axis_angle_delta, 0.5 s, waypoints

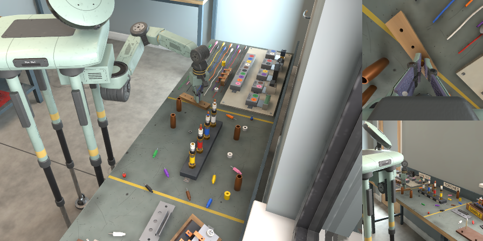R 614 91 890, 0 0 -100, 95 31 0, 6. Base. Camera 444 -1230 1854, 5 76 -64, 100 -6 0

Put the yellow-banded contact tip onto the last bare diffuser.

position: -0.5 -3.2 6.4; rotation: 0.03 -0.01 1.00 11.7; gripper: 0.4
